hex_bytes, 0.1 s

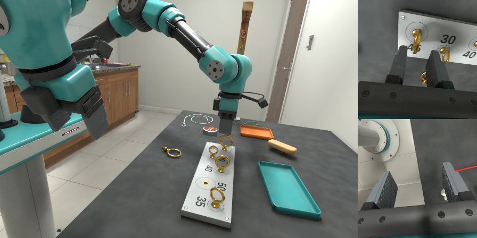R -167 133 332, 11 92 38, 96 1 -28, 72. L 167 233 613, 0 100 0, -29 0 -96, 33. Camera 331, 2 33 95, 100 -6 0

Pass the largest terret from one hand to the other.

8008008008008008003A97868147E18107E76294EE
